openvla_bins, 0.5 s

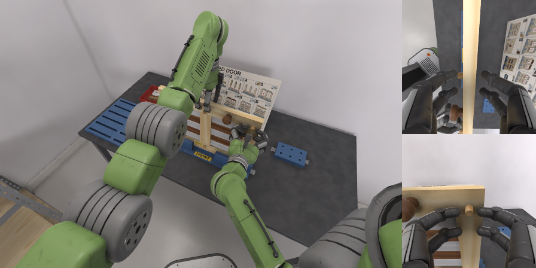R 182 -9 676, 44 -61 66, 90 34 -27, 24, tips 19 -20 131, 18 20 130, -18 20 130, -18 -20 130. L 25 -114 693, 0 62 78, 44 -70 56, 41, tips 18 29 147, 18 -28 147, -18 -28 146, -18 28 147. Base. Head -9 52. Camera 1531, 0 -62 -78

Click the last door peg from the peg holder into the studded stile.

97 161 102 128 128 128 49 128 128 128 128 128 128 128 128 128 128 128 128 115 107 101 133 121 133 85 128 128 128 128 128 128 128 128 128 128 128 128 128 128 128 128 128
